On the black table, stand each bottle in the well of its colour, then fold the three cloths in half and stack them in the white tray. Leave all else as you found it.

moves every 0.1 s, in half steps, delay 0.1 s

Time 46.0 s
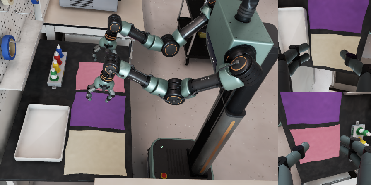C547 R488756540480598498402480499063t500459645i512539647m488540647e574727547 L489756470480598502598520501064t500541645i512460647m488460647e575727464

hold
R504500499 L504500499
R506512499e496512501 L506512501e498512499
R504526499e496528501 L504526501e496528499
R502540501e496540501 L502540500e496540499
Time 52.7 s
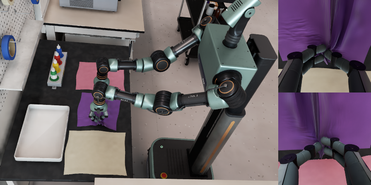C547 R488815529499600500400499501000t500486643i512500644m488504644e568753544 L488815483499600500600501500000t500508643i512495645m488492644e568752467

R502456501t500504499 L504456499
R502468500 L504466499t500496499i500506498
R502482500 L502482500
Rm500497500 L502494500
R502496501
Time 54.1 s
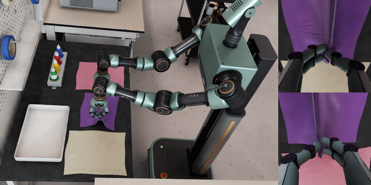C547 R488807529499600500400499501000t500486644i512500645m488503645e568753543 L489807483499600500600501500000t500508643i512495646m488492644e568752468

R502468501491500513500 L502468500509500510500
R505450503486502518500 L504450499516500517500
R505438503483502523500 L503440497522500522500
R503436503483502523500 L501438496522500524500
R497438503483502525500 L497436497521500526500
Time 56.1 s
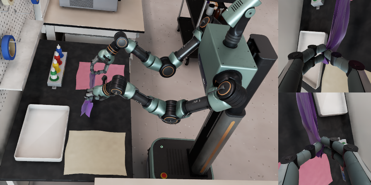C547 R477771529444578473417446516000t500486643i512500645m488503645e579765546 L477771483444577530583554515000t500508643i512495646m488492644e579765464

B511511500
B521520500
R496502493 L496502493502500500500 B530529501
B537536501
B543541501
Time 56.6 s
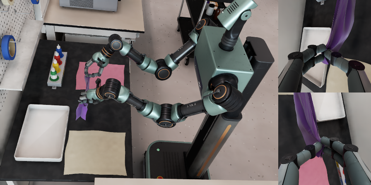C547 R468771520444578473417446516000t500486643i512500645m488503645e571765539 L468771474444577530583554515000t500508643i512495646m488492644e572765457

B546544501
B547545501
B546545501
B543541501
B537536501
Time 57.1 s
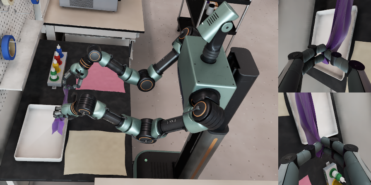C547 R443771495444578473417446516000t500486643i512500645m488503645e548765516 L443772450444577530583554515000t500508643i512495646m488492644e548765434

B531529500
B523522500
B513512500
hold
hold
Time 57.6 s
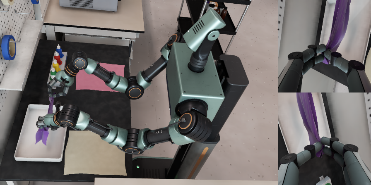C547 R431771483444579473417447515000t500486643i512500645m488503645e533765501 L431772437444577530583554516000t500508643i512495646m488492644e534765420

hold
hold
hold
hold
hold
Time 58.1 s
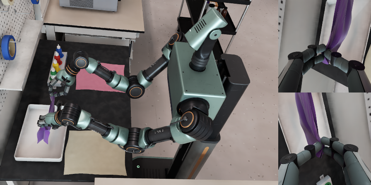C547 R431771484444578473417446516000t500486643i512500645m488503645e533765501 L432771438444577530583554515000t500508643i512495646m488492644e534765420

hold
hold
hold
hold
hold
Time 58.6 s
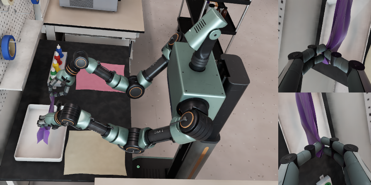C547 R431771484444578473417446516000t500486643i512500645m488503645e533765501 L432771438444577530583554515000t500508643i512495646m488492644e534765420

hold
hold
R483500498507500503500 L484500500493498504500
R460504495514498507500 L463504499485498506500
R435508493521498511500 L440508500478496509500
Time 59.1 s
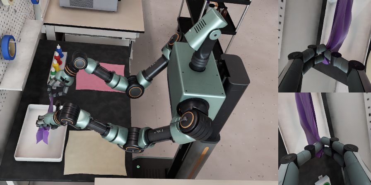C547 R429771483443578475418445514000t500486643i512500645m488503645e532764501 L429772438442577527582556514000t500508643i512495646m488492644e534765420

R422512492524498513500 L428512499474494510500
R418514491526498514500 L421514498472494511500
R422520492526498514500 L425520497472494513500
R441540494517500512500 L444540497480496513500
R465558498507500511500 L469560499492498510500
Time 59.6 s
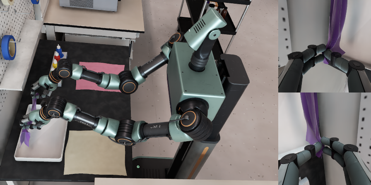C547 R408776482435576490424435499000t500486643i512500645m488503645e523754499 L409777437435576507576565504000t500508643i512495646m488492644e525755423

R500562502496500507500 L501562498505498505500
R530550503488500503500 L529550499515500503500
R548538503484500500500 L547536499521500501500
R554530504481500498500 L555530497525500500500
R554528504479500499500 L553528500527500500500
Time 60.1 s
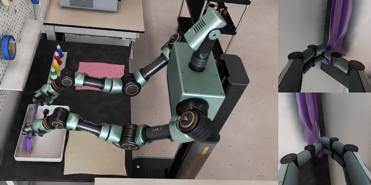C547 R411790482433573485426433504000t500486643i512500645m488503645e528760500 L413790437432573513574567511000t500508643i512495646m488492644e530761421

R552534504479500499500 L553534500527500500500
R550536502477500499500 L551536500524500498500
R552538502477500497500 L551538500524502498500
R552540502477500497500 L549540501524502498500
R550540502479498499500t500504499 L549542499522500499500
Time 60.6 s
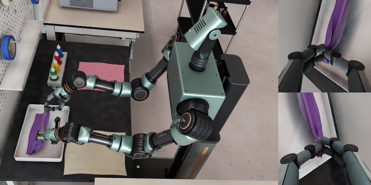C547 R425799482434569471425436518000t500486643i512500645m488503645e541771504 L426800437433568529574562525000t500508643i512495646m488492644e543772417

R544538504482498500500 L545536500516500500500
R536530504485500499500 L537530501508500500500
R521516501t500504499m500497499 L521516501
hold
Ri500495498
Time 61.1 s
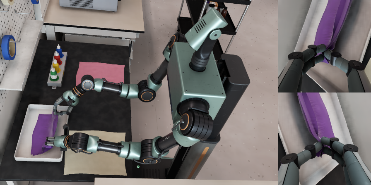C547 R433806483434565463425439525000t500487644i512500645m488503645e551777508 L435807437433565536574559531000t500508643i512495646m488492644e553778414

Rm500496498
Rt500505498
R502498501
Rt500504499i500497499m500498499 Lt500498499i500505498m500499501
Rt500499500i500506500m500506500 Lt500504501i500497500m500495502
Rt500494501i500516501m500514501 Lt500511502i500488501m500490502
Rt500492502i500518501m500516502 Lt500513502i500486501m500489502
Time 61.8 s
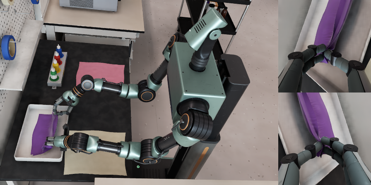C547 R433807483434566463425439525000t500487644i512501646m488504645e551777508 L435807437433566536575559531000t500508644i512494646m488491645e553778414

Ri500514501m500512501 Li500488500
Li500494500
Rt500499500
hold
R509488502i500501500 L507488496
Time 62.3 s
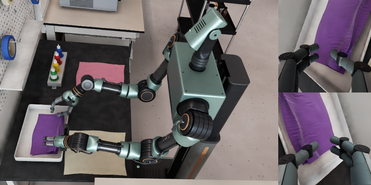C547 R433807483434566463425439525023t500479646i512519647m488519646e551777508 L435807437433566536575559531024t500521646i512481646m488480647e553777414

R519468510 L518468490
R526454516503498495500 L527454483497502495500
R527448520511498487500 L528448481489504488500
R523458519516498482500 L520456481483504481500
R514472515518496479500 L510472483480504478500
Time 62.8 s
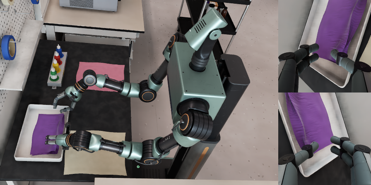C547 R438799486438570465422441522024t500479645i512520647m488520646e551777508 L439800434437569534577557528024t500521646i512480646m488480647e554778414

R508484515519496477500 L505482485480504478500
R505484513521496476500 L505484486480506478500
R509486512522498478500 L507484486480506476500
R509484512520498479500 L507484486480506476500
R509486512519496477500 L505484488480504478500
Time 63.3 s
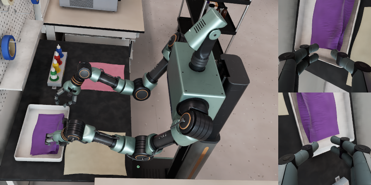C547 R440795490454586477411455511024t500479645i512520647m488520646e542772505 L441795430454586523589544515024t500521646i512480646m488480647e543772416

R507484513519496477500 L505484488480504478500
R507486513519498477500 L505484488480504478500
R507486513520498479500 L505484486478506478500
R509486510518496481500 L505486488481506480500
R506488507515498484500 L506488490486504485500
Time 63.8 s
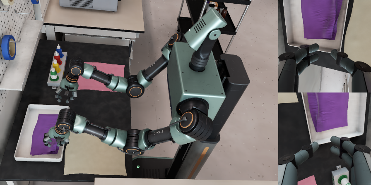C547 R442792493473596491404473502024t500479645i512520647m488520646e532765503 L443792426472596508596527504024t500521646i512480646m488480647e533765418

R505494505508500492500 L505492495492502492500
R505496503503500497500 L503496497497500497500
hold
hold
hold
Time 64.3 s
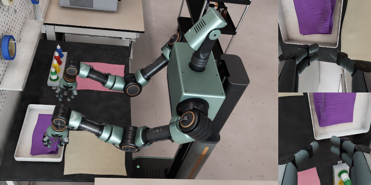C547 R443790495480598498402480499024t500479645i512520647m488520646e529762502 L443790424480598502598520501024t500521646i512480646m488480647e529761419

hold
R500498500
R500500500 L500498502
hold
R502500500
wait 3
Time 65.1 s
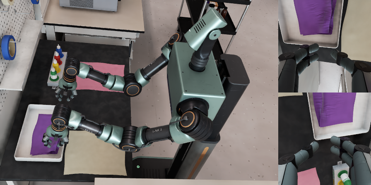C547 R443791495480598498402480499024t500479645i512520647m488520646e529762502 L443790424480598502598520501024t500521646i512480646m488480647e529761419

B493503501
B481508502
B467513502
L513492495 B456517503
B447521504
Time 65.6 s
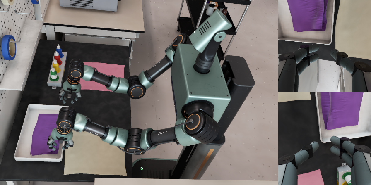C547 R451791491480598498402480499024t500479645i512520647m488520646e536762499 L452791421480598502598520502024t500521646i512480646m488480647e537761416

B442523505
B441524505
B445522505
B452519504
B461515503
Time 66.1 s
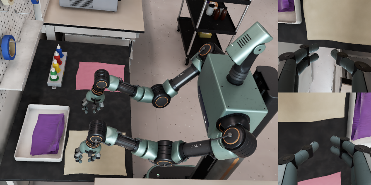C547 R481790476480598498402480497024t500479645i512520647m488520646e564762486 L483790406480598502598520503024t500521646i512480646m488480647e566761404

B474510502
B489505501
hold
hold
hold
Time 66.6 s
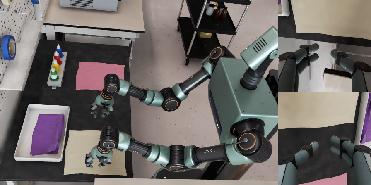C547 R490791472480598498402480496024t500479645i512520647m488520646e576761482 L492791402480598502598520504024t500521646i512480646m488480647e578761399

hold
hold
hold
hold
hold
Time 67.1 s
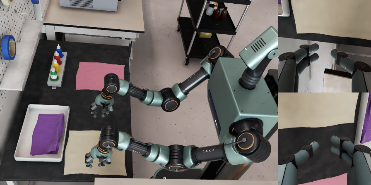C547 R490790472480598498402480496024t500479645i512520647m488520646e576762482 L492790402480598502598520504024t500521646i512480646m488480647e579761399

hold
hold
R504516491501500496500t500493500i500507500m500507500 L504518509499500496500t500506500i500493500m500493500
R503540479502500491500t500485500i500515500m500515500 L503542520500500490500t500515500i500485500m500485500
R498566466503500485500t500481500i500519500m500519500 L500566533499500486500t500519500i500481500m500481500
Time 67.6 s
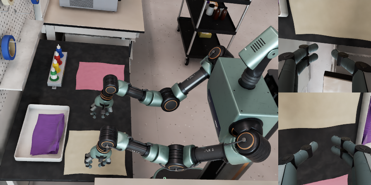C547 R490793471482598498402482496031t500475646i512523647m488523646e576761481 L492793403482598501598518504031t500525646i512477647m488477647e578761399

R497582460502500483500 L497582540498500482500t500514500
R498584457502500481500t500493500 L498586542500500482500
R501576461502500483500 L499576537500500484500
R502556473502500489500 L502556526500500490500
R505538486 L505536513
